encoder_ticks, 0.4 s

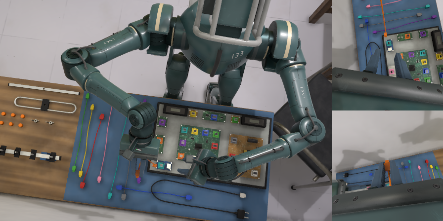R joints 116 47 -85 104 -104 84 -123, 549 -203 384, 71 0 -71, 0 -100 -1, 13. L joints 97 19 -86 81 112 -67 128, 503 -57 235, 1 -56 -83, -93 31 -22, 34. Torso joints 316. Base. Camera 565 -121 1420, -21 -2 -98, -15 99 1
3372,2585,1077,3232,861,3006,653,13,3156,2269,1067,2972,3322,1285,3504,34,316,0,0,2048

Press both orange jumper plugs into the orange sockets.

3394,2528,1088,3162,876,3024,636,0,3094,2228,1037,2954,3320,1419,3651,34,315,0,0,2048
